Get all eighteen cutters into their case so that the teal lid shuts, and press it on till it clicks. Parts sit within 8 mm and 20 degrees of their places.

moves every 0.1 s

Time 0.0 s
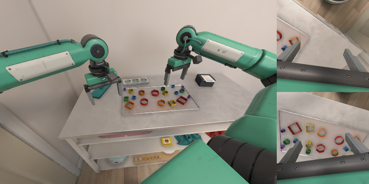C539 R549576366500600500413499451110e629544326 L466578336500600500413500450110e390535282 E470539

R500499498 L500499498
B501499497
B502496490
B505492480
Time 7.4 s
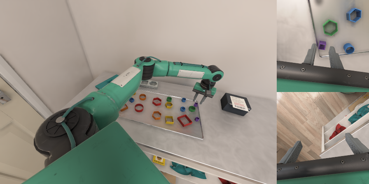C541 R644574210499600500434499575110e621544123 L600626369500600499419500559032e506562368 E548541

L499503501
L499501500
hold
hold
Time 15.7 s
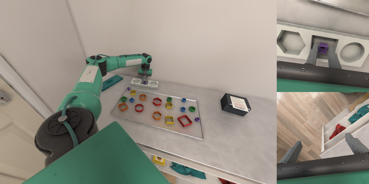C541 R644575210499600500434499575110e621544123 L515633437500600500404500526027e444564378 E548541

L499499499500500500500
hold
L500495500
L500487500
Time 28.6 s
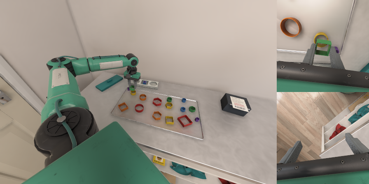C541 R644575210499600500434500575110e621544123 L492622408500600499407500537035e407561363 E548541

L532498540501496499500e541499524
L531499540501497500500e543499522
L531499539501497500500e545500519
L529500537501497500500e544500517
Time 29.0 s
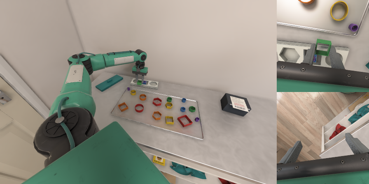C541 R644575210499600500434499575110e621544123 L506622425500600499405500532035e426560373 E548541

L526501534501497500500
L521503527502497500500
L516505520501496500500
L508506512501497499500
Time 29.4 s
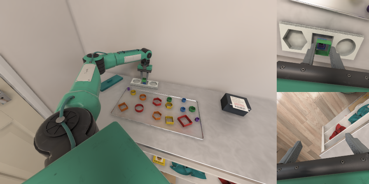C541 R644575210499600500434499575110e621544123 L515624436500600499404500527035e441561377 E548541

L503506505
hold
hold
hold
L500501499
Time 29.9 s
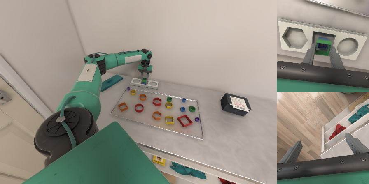C541 R644575210499600500434499575110e621544123 L515625437500600500404500527035e443562377 E548541

L500503499
L500504498
L499504499
L499504499
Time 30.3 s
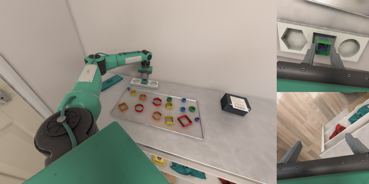C541 R644575210499600500434499575110e621544123 L515627437500600500404500527035e443563377 E548541

L499504499
L500504499
L500504499
L499504499
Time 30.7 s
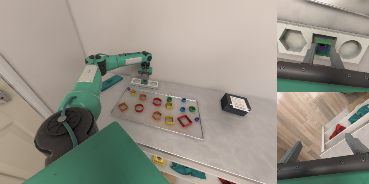C541 R644575210499600500434499575110e621544123 L515629437500600500404500527035e443563377 E548541

L499504499
L499504500
L500504500
hold
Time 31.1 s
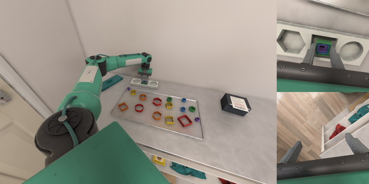C541 R644575210499600500434499575110e621544123 L515632437500600500404500527035e443564377 E548541

L499500499
hold
L499499499
hold
L500499499500500500510
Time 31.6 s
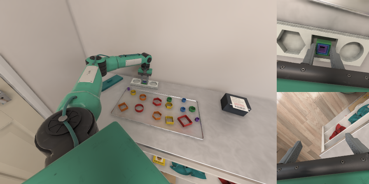C541 R644575210499600500434499575110e621544123 L515632437500600500404500527035e443564377 E548541

L500499499500500500505
hold
hold
L499494500
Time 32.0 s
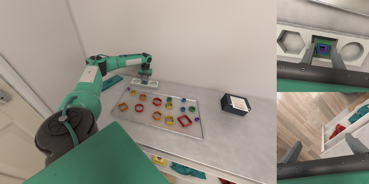C541 R644575210499600500434499575110e621544123 L515632437500600500404500527040e444564377 E548541

L499486500
L502482492500499500500
L506482480e494492499
L510487467500499500516e490492498
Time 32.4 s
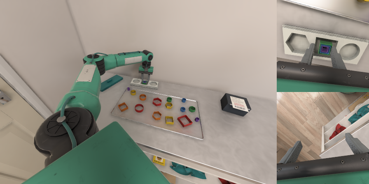C541 R644575210499600500434499575110e621544123 L517625431500600500403500526044e441562377 E548541

L513492457500498500500
L515497452500498500500
L516498451500498500500
L516499451499498500500
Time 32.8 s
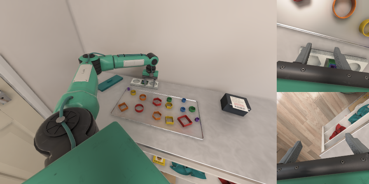C541 R644575210499600500434499575110e621544123 L524624410500600501403500523056e437561376 E548541

L516500451499498500500e502498501
L516500450499498500500
L516499450500498500500
L516499451500498500500
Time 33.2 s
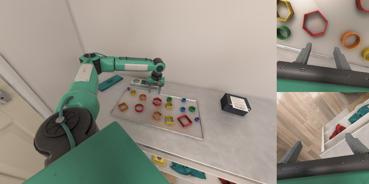C541 R644575210499600500434499575110e621544123 L531624389500600501402500519056e438561377 E548541

L516499451499498500500
L516499451499498500500e517498504
L516499451500498500500
L516499451500498500500
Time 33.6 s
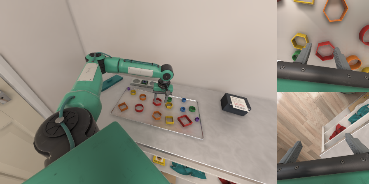C541 R644575210499600500434499575110e621544123 L538624367500600501401500516056e445560378 E548541

L516500451499498500500
L515500453499498499500
L514500456500498499500e528501502
L511502462500498500500e528501501
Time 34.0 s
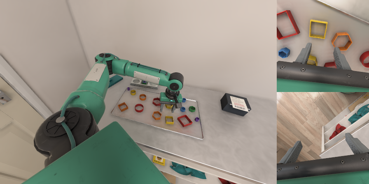C541 R644575210499600500434499575110e621544123 L545624347500600501401500513056e456562379 E548541

L509505470499498500500e522501501
L506507481499498500500e516504500
L502507491
L500505497
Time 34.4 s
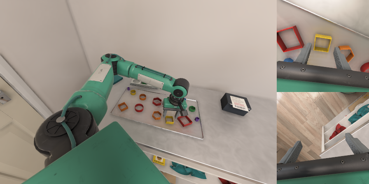C541 R644574210499600500434499575110e621544123 L547627340500600500401500511056e463562379 E548541

hold
hold
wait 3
L498500501
hold
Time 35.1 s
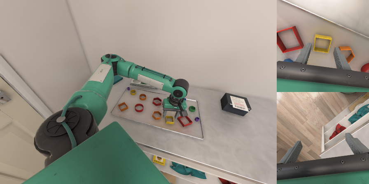C541 R644574210499600500434499575110e621544123 L547627340500600500401500511056e463563379 E548541

hold
hold
L500500499500499500500
L501502498
L501503499
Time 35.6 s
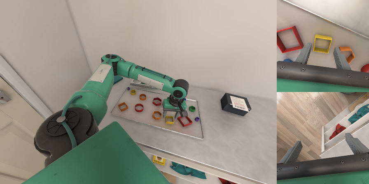C541 R644574210499600500434499575110e621544123 L547628340500600500401500510056e463563379 E548541

L500504500
L499506500
L499508499
L499507499
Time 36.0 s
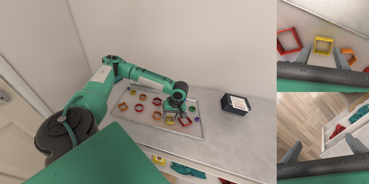C541 R644574210499600500434499575110e621544123 L548631340500600500401500510056e464564379 E548541

L499505500
hold
hold
L499499500500500499484
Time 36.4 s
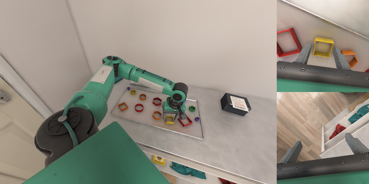C541 R644574210499600500434499575110e621544123 L548632340500600500401500510056e464565379 E548541

hold
hold
hold
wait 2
L499488499
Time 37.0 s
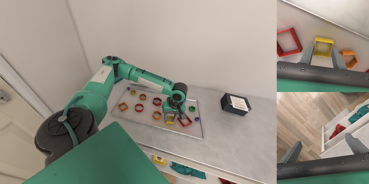C541 R644574210499600500434499575110e621544123 L547632340500600499401500510043e463565379 E548541

L498476501
L496475509
L492481520
L487487534500502500500e479491499
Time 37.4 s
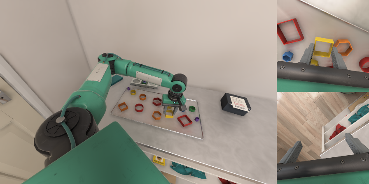C541 R644575210499600500434499575110e621544124 L545622346500600500401501511043e459562379 E548541

L483493544
L482497549500502500500
L482499550500502500500
L482499550501502500500
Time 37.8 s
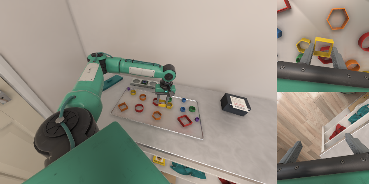C541 R644575210499600500434499575110e621544123 L538622368500600499401501514043e447561378 E548541

L482499549501502500500e482498497
L482499549501503500500e485497497
L482499549e489499498
L482500549500502500500e492500498
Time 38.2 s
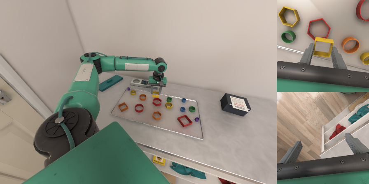C541 R644575210499600500434499575110e621544123 L531622390500600500402500517043e439560377 E548541

L483500549500502500500
L482499549501502500500
L482499549501502500500
L483499549501502500500
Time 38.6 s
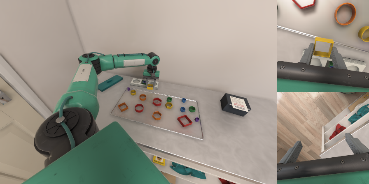C541 R644575210499600500434499575110e621544123 L523622412500600499402500521043e437561376 E548541

L483500548501502500500
L484500545501503500500e510499503
L486501541e513498503
L488502534501502500500
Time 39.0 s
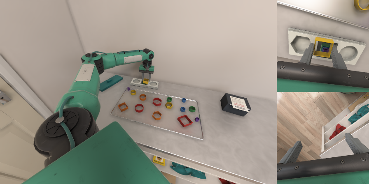C541 R644575210499600500434499575110e621544123 L517623431500600500403500524043e440561377 E548541

L491504526500502500500
L495506515500502500500
L498506505
L499503500
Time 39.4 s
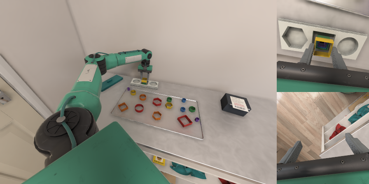C541 R644575210499600500434499575110e621544123 L515625437500600499404500526043e443562377 E548541

L499500499501500500500
hold
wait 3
L500499499
L501499499
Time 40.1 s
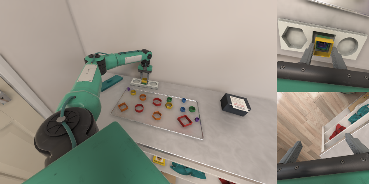C541 R644575210499600500434499575110e621544123 L515626437500600500404500526043e443562377 E548541

hold
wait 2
L499500499
L499502498
L499503498
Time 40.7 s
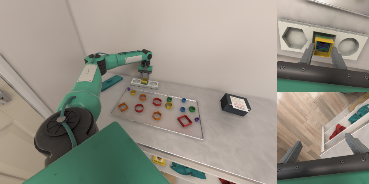C541 R644575210499600500434499575110e621544123 L515626437500600500404500526043e443562377 E548541

L499504499
L499504499
L499504499
L499504499
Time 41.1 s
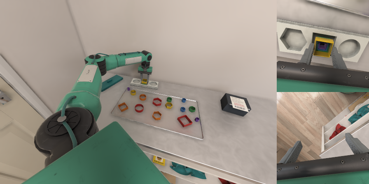C541 R644575210499600500434499575110e621544123 L515628437500600500404500526043e443563377 E548541

L499505499
L500505499
L500504500
L499503500
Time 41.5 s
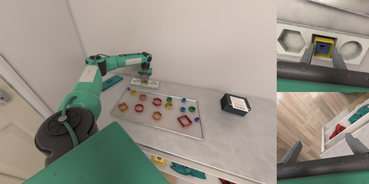C541 R644575210499600500434499575110e621544123 L515631437500600500404500526043e443564377 E548541

L499503499
L499502499
hold
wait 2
L500500499
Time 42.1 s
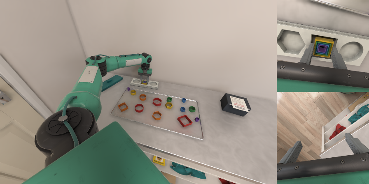C541 R644575210499600500434499575110e621544123 L515632437500600500404500526043e443565377 E548541

L500500499500500500510
L500500499500500500505
hold
hold
L500498500
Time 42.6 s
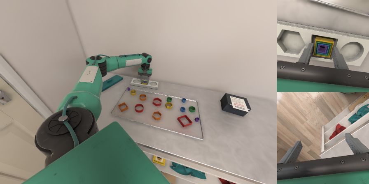C541 R644575210499600500434499575110e621544123 L515632437500600500404500526048e444565378 E548541

L500491499
L498483497
L492480487500503500500
L485483475500507500516
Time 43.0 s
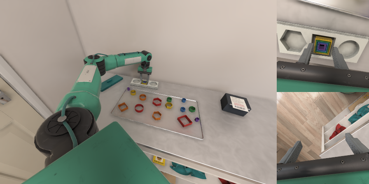C541 R644575210499600500434499575110e621544123 L514627434500600500404500528048e440563377 E548541

L479490464500509500500e464493491
L475495457499511500500
L474497454499512500500
L473499454499512500500
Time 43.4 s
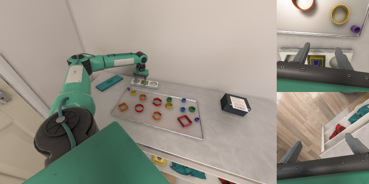C541 R644575210499600500434499575110e621544123 L504624417500600500410500543064e423561371 E548541

L473500454499512500500
L473500454499512500500
L473499453499512500500
L474499453499512500500
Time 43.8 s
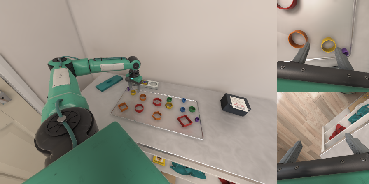C541 R644575210499600500434499575110e621544123 L492624398500600500419500559064e406561362 E548541

L473500454499512500500
L473500454499512500500
L475500457500512500500
Re500499500 L478502461500512500500e475502476
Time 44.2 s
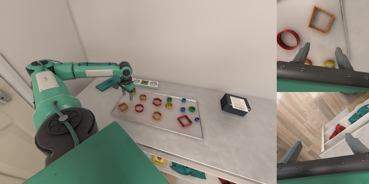C541 R644575210499600500434499575110e621544123 L481624378500600501431499573064e392560351 E548541

L482504467499512500500
L486506475499512500500
L491508486499509500500
L496507494499505500500
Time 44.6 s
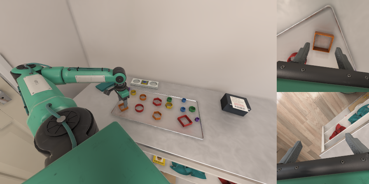C541 R644575210499600500434499575110e621543124 L475627368500600500444500583064e385560344 E548541

L499504498
L499501499500501500500
hold
hold
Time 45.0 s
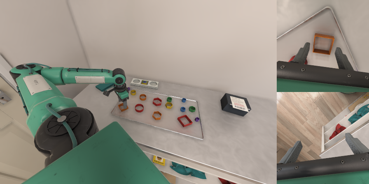C541 R644575210499600500434499575110e621543124 L475628367500600500446500584064e385560344 E548541

L500502500
L500506501500499500500
L499509500
L499509499
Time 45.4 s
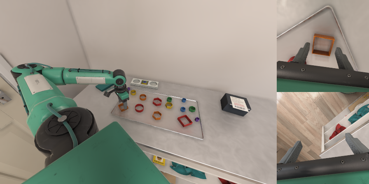C541 R644575210499600500434499575110e621543124 L475631367500600500445500584064e386560345 E548541

L500506499
L500504500
hold
L499500499
